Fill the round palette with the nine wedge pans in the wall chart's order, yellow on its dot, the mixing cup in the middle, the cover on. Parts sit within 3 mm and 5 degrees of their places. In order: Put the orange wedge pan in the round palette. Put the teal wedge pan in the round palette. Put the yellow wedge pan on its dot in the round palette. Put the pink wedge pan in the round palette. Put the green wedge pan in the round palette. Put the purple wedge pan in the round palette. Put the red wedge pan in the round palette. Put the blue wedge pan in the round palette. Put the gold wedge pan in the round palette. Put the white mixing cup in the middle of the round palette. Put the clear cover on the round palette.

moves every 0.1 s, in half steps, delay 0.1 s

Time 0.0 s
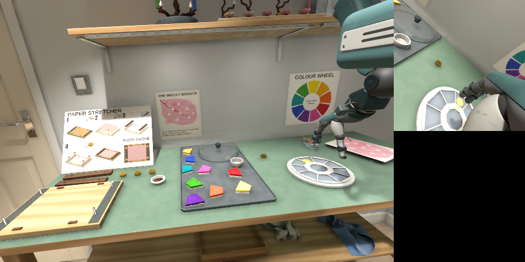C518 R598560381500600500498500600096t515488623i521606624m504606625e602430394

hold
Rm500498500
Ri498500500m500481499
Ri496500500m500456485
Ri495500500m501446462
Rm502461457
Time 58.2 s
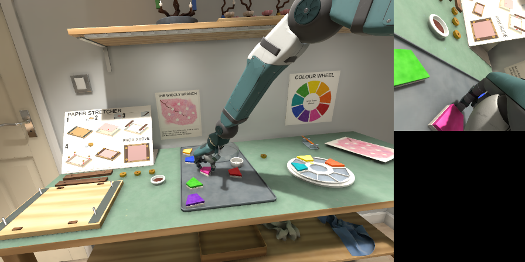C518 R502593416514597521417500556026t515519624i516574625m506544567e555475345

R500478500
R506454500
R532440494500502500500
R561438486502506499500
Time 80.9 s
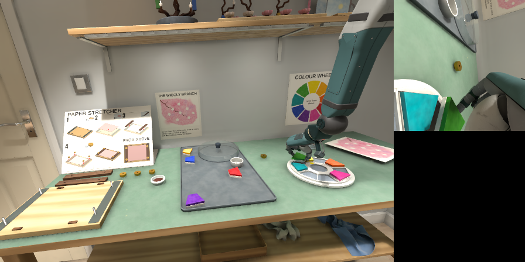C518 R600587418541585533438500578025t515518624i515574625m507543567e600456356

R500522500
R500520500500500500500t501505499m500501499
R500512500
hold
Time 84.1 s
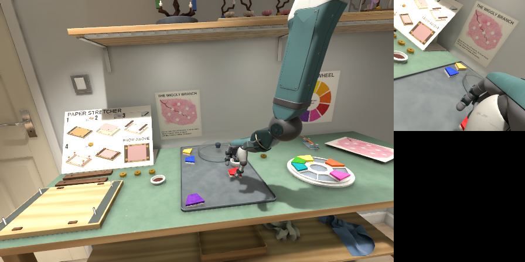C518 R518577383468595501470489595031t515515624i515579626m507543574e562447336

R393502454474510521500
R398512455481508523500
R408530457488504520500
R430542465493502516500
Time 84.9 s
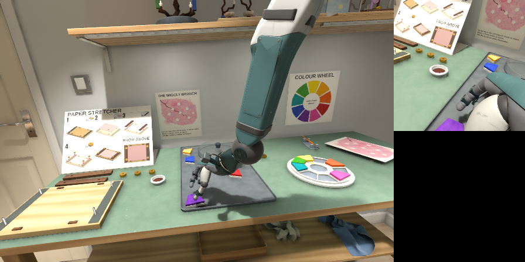C518 R490587371449585488477500597031t515515624i515579626m507543574e547460331

hold
hold
R501514502
R500528500
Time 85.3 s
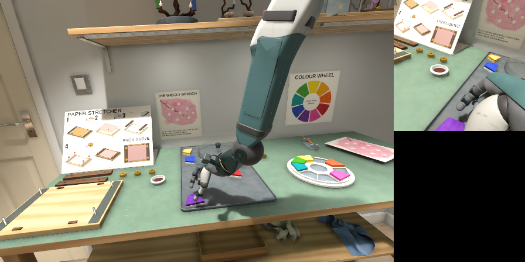C518 R490589371449585488477500597031t515515624i515579626m507543574e547461332

R500532500
R500530500
R502518499
hold
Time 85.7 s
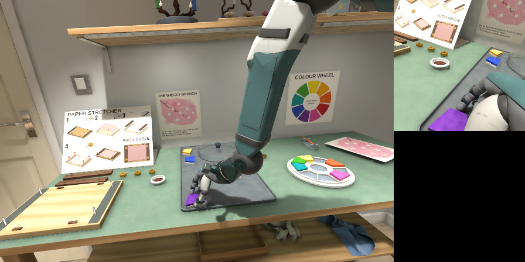C518 R490593371449585488477500597030t516516624i515579626m507543574e545466333

Rt499498500
hold
Rt499503501i500495500
hold
Rt499504500i500494500
Rt500501500i500498500
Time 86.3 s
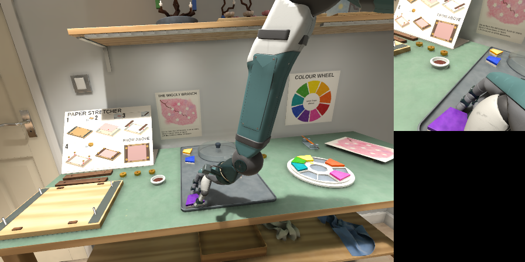C518 R490594371449585488477500597025t515519625i515575626m507543574e545466333

Rt500505499i501495499m500500499
Ri501494499m500500497
R499500503501498497500t500507499i500493499
R496498506507482480500i500494499m500500497
R492496512514466464500m500500497
R490496513519454456500t500506499m500500497
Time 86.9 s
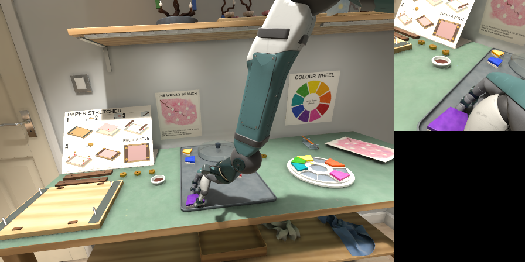C518 R489594372463592487464499593025t515519625i515574625m507543569e546464333

R490496513523446456500
R493498509524446463500m500501498
R494498507522452470500
R497498503515470483500
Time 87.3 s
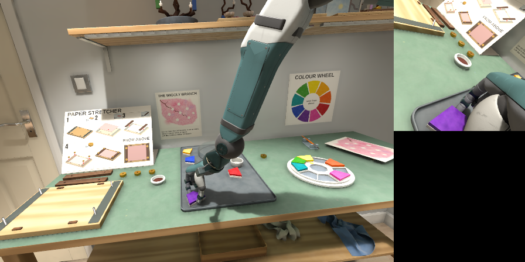C518 R489593375492600494434500575025t515519624i515574625m507544567e545463332

hold
hold
R500478500
R507454501500502500500
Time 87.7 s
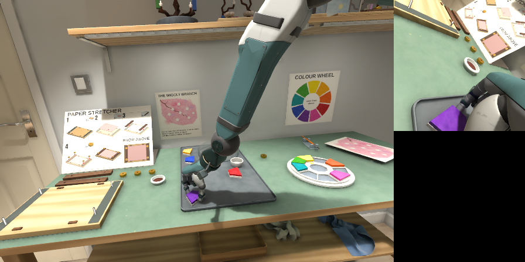C518 R489593375498600497428500569025t515519624i515574625m507544567e546462331

R535438506498506501500
R566436508498512501500
R591456513498518501500
R609480515498520501500
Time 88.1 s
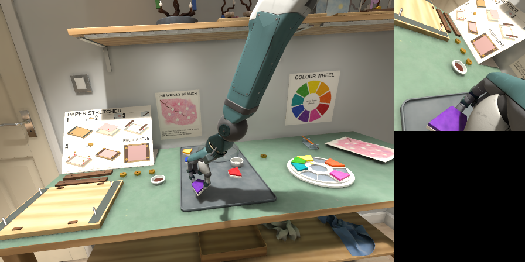C518 R499580376496600497433500574025t515519624i515574625m507544567e554449331

R614494517498522501500
R617500518498524501500
R617500518499526503500
R616500516499526503500
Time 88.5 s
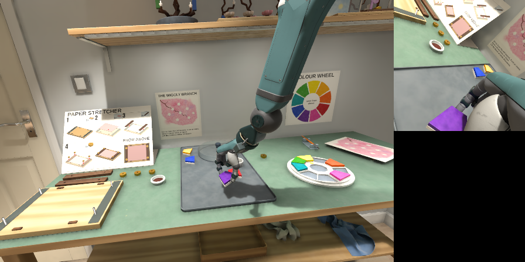C518 R526579379494600497449500586025t515519624i515574625m507544567e564443335

R615500519498528501500
R615502519498528501500
R616502516498528501500
R614500517499530503500
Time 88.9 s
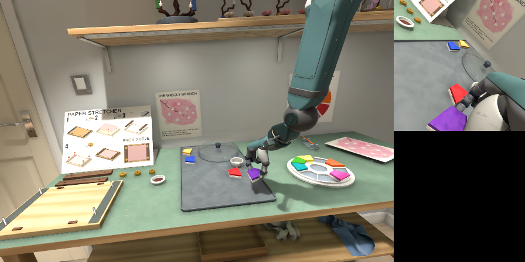C518 R548579382492600497465500594025t515519624i515574625m507544567e576441340

R614500517499530503500
R614502517498530501500
R616500516501532502500
R616500516501532502500
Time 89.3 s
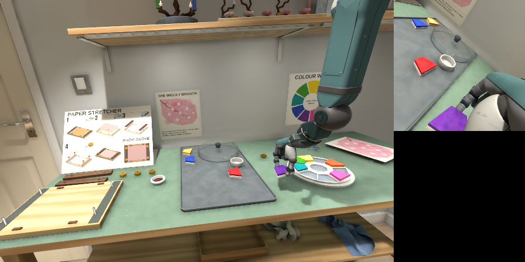C518 R571579385489599498488500599025t515519624i515574625m507544567e590440344

R616500516500532500500
R614502517500530500500
R610510516500530500500
R602520513500528500500
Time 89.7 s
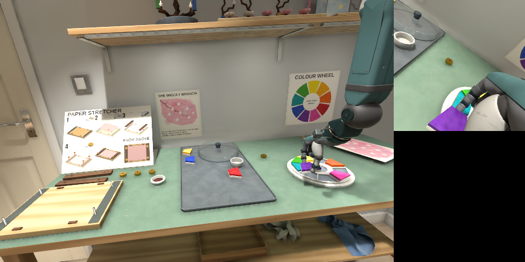C518 R595579388488599501512500599025t515519624i515574625m507544567e604440346

R575530509500520500500
R543534506500510500500
R520524503
R508508499502502499500
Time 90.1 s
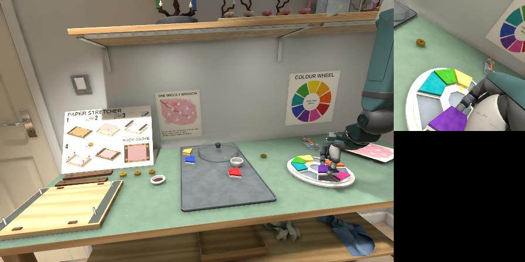C518 R608585389487599502524501597025t515519624i515574625m507544567e610446350

hold
hold
R501512502
R503524501500502500500
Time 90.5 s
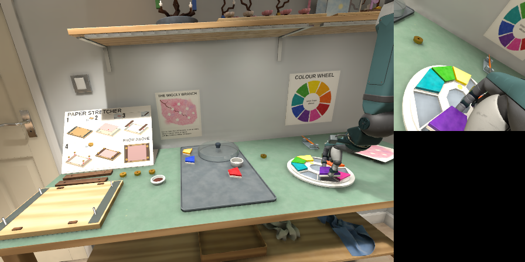C518 R608587389487599503524500597025t515519624i515574625m507544567e611447351

R502524499
R500520500
hold
R500504500
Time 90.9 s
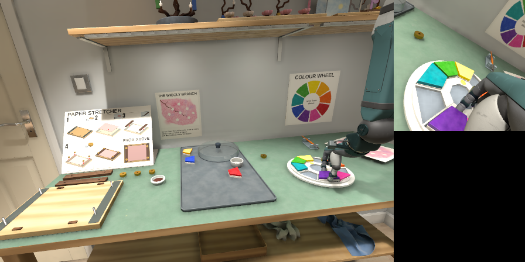C518 R608591389487599504525500597025t515519624i515574625m507544567e611451353

hold
hold
R500500500500500500500
hold
hold
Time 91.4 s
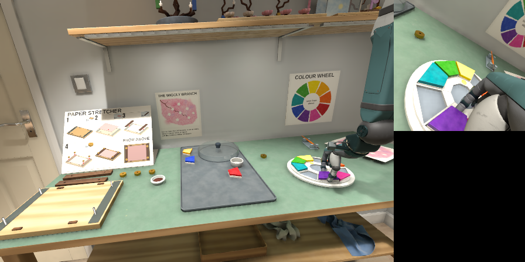C518 R608591389487599504525500597025t515519624i515574625m507544567e611451353

hold
R500500500
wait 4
Rt500503500i501498500
Rt500499500i500501500
Rt500498500i500502500
Rt500496500i500504500
Rt500494500i500506500m500500502
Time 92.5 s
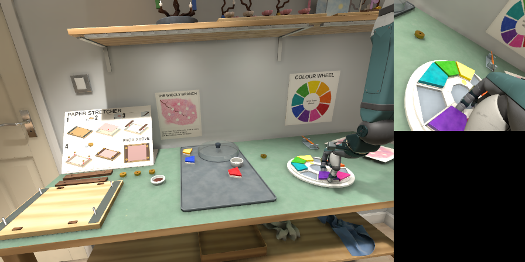C518 R608591389487599504525500597028t515517625i515576625m507544567e611451353

Rm500499505
Rt500498500m500499505
Rm500500505
R500488500
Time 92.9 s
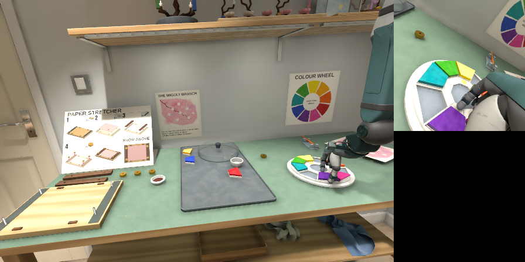C518 R608591389487599504525500597035t515512625i515581625m507543572e611451353

R500472500
R493446503503500501500
R483422505507498501500
R473406507513496501500
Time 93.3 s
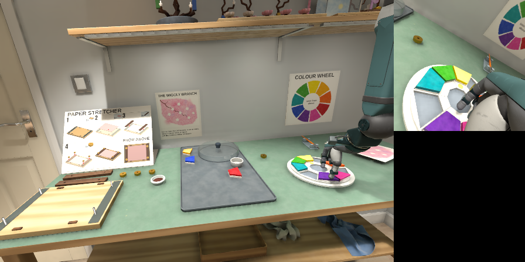C518 R607579390486599506524497597035t515512625i515581625m507544574e610441347

R467398509517496504500
R465392510519496505500
R465392510519496505500
R467398509517496504500
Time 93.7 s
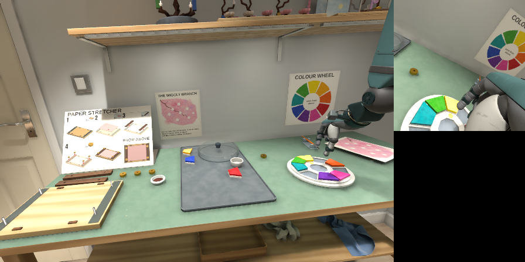C518 R601559392484597518522486596035t515512625i515581625m507544574e606425331

R467408509514494503500
R473426509512496502500
R481446507507496501500
R489470504503498501500
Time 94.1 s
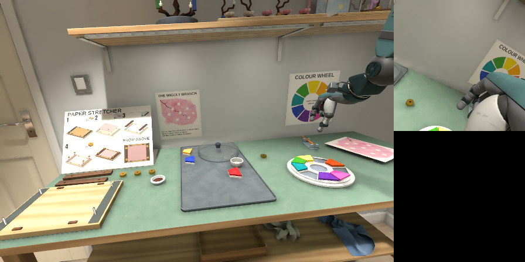C518 R595540395481594527519476595035t515512625i515581625m507544574e604417317

R494488502
hold
hold
hold
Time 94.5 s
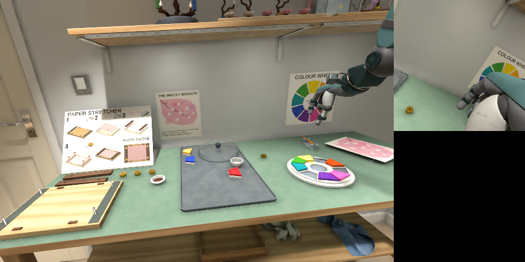C518 R594538395481594527519476595035t515512625i515581625m507544574e604416316

B500500503
B500500512
B500500524
B500500536
R497500499 B500500547
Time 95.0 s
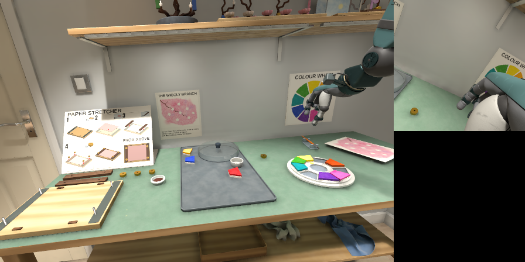C518 R585538394479594526512476596035t515512625i515581625m507544574e600416315

B500500556
B500500563
B500500569
B500500574
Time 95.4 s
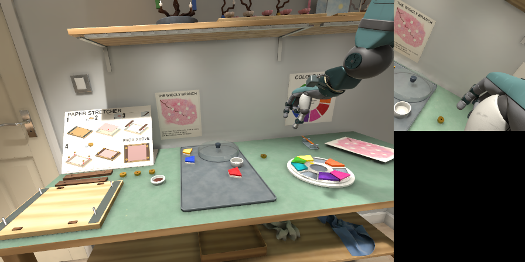C518 R565538387475594522497476597035t515512625i515581625m507544574e591416312

B500500576
B500500576
B500500575
B500500572
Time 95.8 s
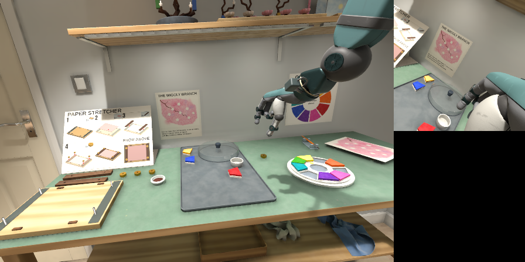C518 R535538370470594515472476593035t515512625i515581625m507544574e582416305

B500500567
B500500560
B500500552
B500500542
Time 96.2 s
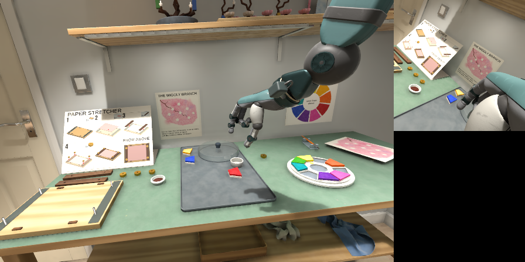C518 R519538356468594510456476587035t515512625i515581625m507544574e575416299

B500500531
R500500500 B500500519
hold
R501500502 B503500501
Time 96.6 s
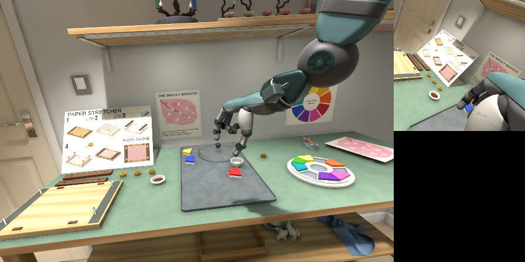C518 R512538347467594507449476583035t515512625i515581625m507544574e573416296

B510500499
B518500499
B525500499
B532500500
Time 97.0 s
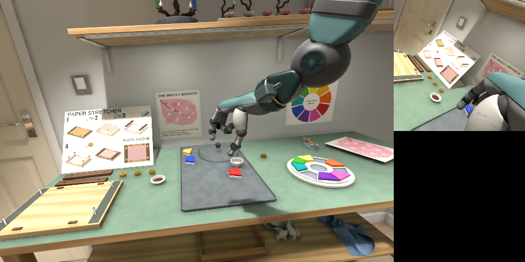C518 R507538349467594507450476583035t515512625i515581625m507544574e566416298

B538500500
B544500500
B550500500
B555500500
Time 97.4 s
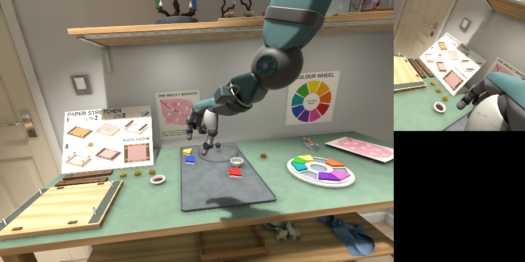C518 R487538353467594507449476583035t515512625i515581625m507544574e547416302

B559500500
B563500500
B566500500
B568500500
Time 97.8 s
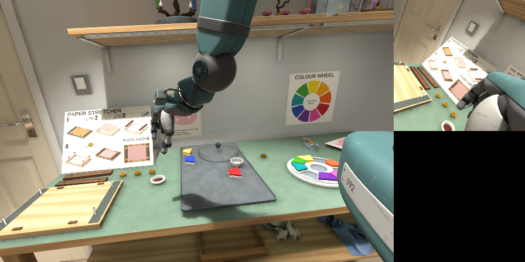C518 R464538359467594507449476583035t515512625i515581625m507544574e521416308

B570500500
B571500500
B571500500
B570500501
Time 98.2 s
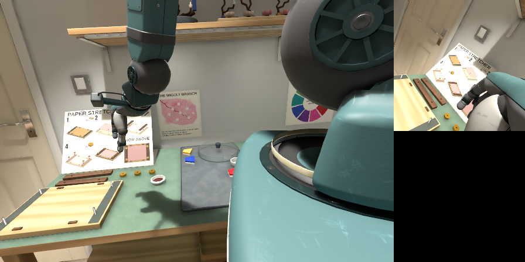C518 R433538366467594507449476583035t515512625i515581625m507544574e490416315

B569500501
B567500500
B564500500
B560500500
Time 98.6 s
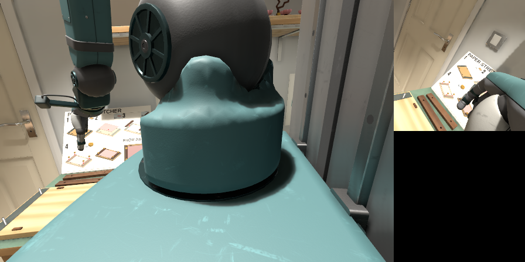C518 R404538372467594507449476583035t515512625i515581625m507544574e462416322

B556500500
B552500500
B546500500
B539500500
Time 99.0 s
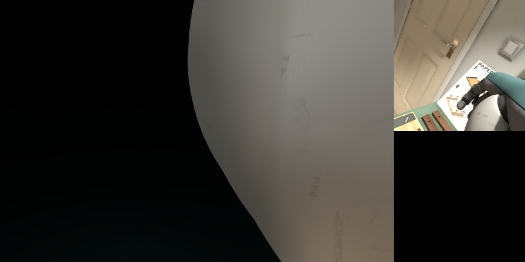C518 R378538378468594507449476583035t515512625i515581625m507544574e439416327

B533500501
B527500501
B520500500
B512500500
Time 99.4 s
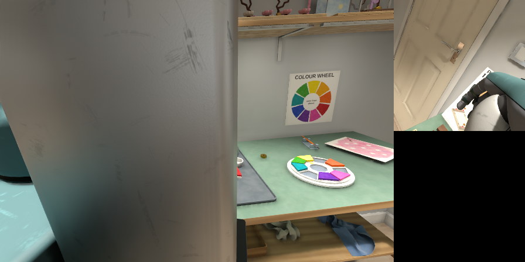C518 R367538381467594507449476583035t515512625i515581625m507544574e427416329

B505500500
B501500496
B500500489
B500500481
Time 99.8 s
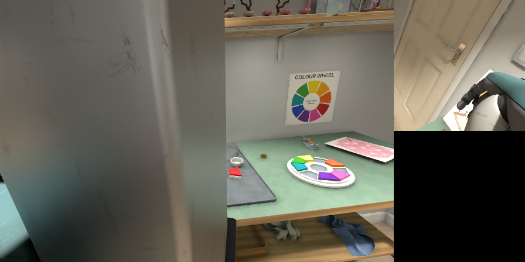C518 R366538382467594508450476583035t515512625i515581625m507544574e426416330

B500500473
B500500465
R501500502 B500500458
R501500502 B500500451
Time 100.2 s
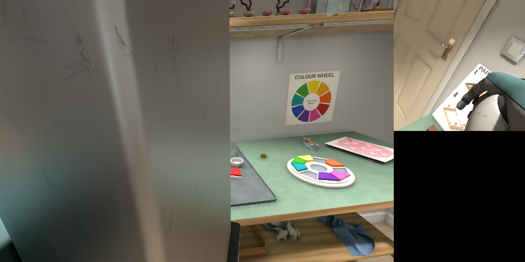C518 R373538391468594510458476587035t515512625i515581625m507544574e429416334

B500500444
B500500439
B500500434
B500500429
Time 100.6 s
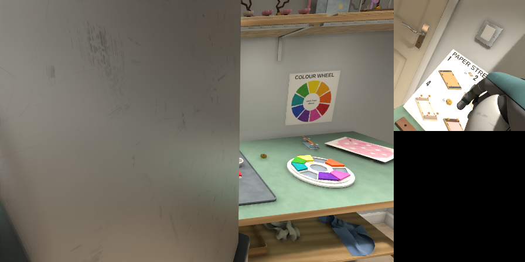C518 R391538406471594516474476593035t515512625i515581625m507544574e436416341

R503500501 B500500425
B500500422
B500500420
B500500419
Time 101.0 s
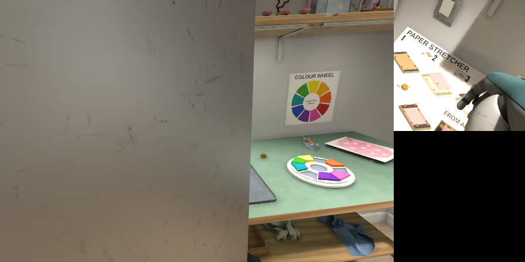C518 R421538422476594523499476597035t515512625i515581625m507544574e447416347

B500500418
B500500418
B500500419
B500500421
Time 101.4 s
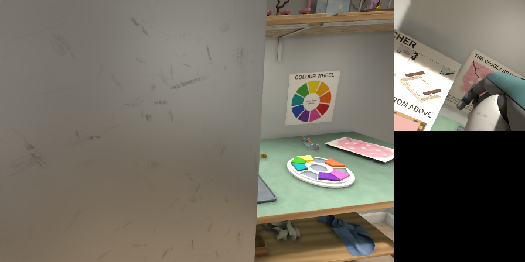C518 R453538430482594528523476594035t515512625i515581625m507544574e459416350

B500500424
B500500428
R500500500 B500500432
B500500437
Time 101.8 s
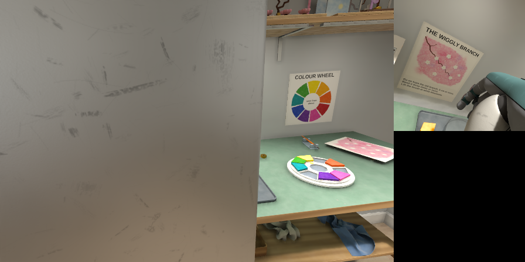C518 R482538430489594532544476587035t515512625i515581625m507544574e470416351

B500500442
B500500448
B500500455
R500500500 B500500463
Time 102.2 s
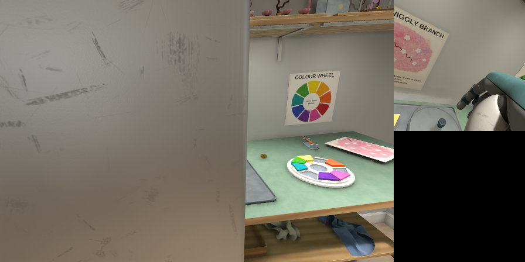C518 R501538426494594533556476579035t515512625i515581625m507544574e478416350

B500500471
B500500478
R500500500 B500500486
R498500501 B500500494
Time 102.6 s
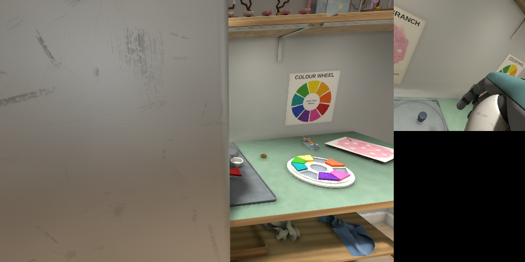C518 R511538423496594533562476575035t515512625i515581625m507544574e482416349

hold
hold
hold
R507516495501504502500
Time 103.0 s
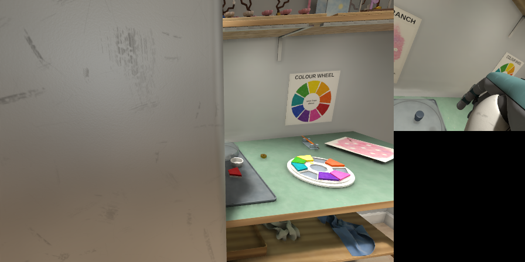C518 R512538423497594534563476574035t515512625i515581625m507544574e482416349

R516538487500508504500
R526562479498516512500
R535578473500522515500
R539590469501528519500
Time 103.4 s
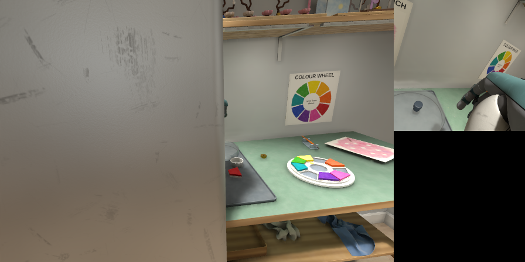C518 R517553418492594534574483565035t515512625i515581625m507544574e489423358

R542596466503532523500
R544596465504534522500
R543594463504534522500
R542590464506532519500
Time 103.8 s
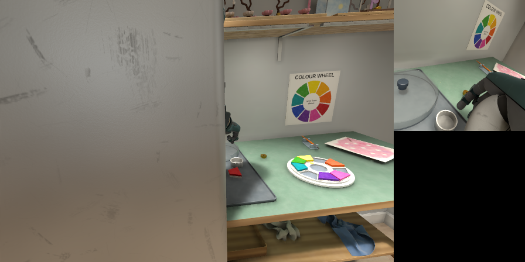C518 R525571412486591539589494546035t515512625i515581625m507544574e504439369

R537584468506526515500
R525566477504518509500
R516544485502510506500
R510520492501506502500
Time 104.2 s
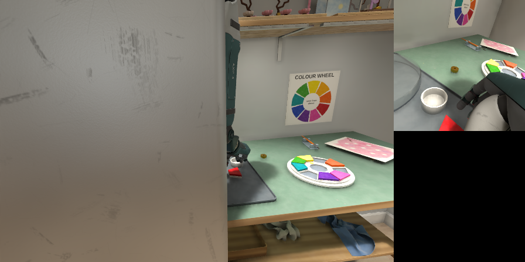C518 R530586408485588544595500532035t515512625i515581625m507544574e513453374

R505506496
hold
hold
R496512501502500499500
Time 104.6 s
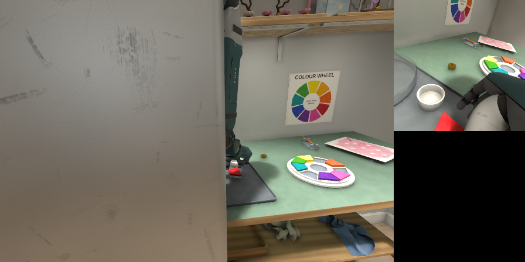C518 R530587407485588545595500531035t515512625i515581625m507544574e514453374

R494526502
R496532501
R498530501
R500518500
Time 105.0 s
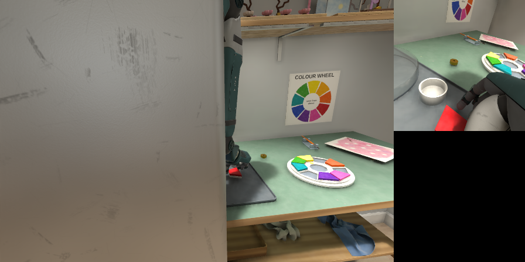C518 R530593407485588545595500532035t515512625i515581625m507544574e515460377

hold
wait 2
Rt500505500i500495500
hold
Rt500505500i500495500
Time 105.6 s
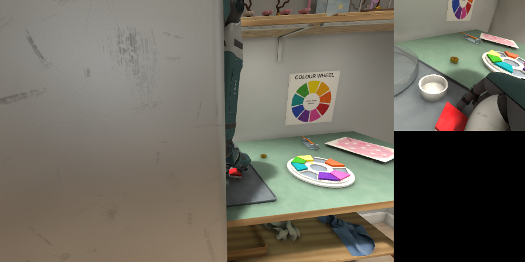C518 R530593407485588545595500532030t515516625i515577625m507544574e516461377

Rt500504500i500495500
Rt500499500i500499500
Rt500503499i500496499m500500499
Rt500505499i501496499m500500497
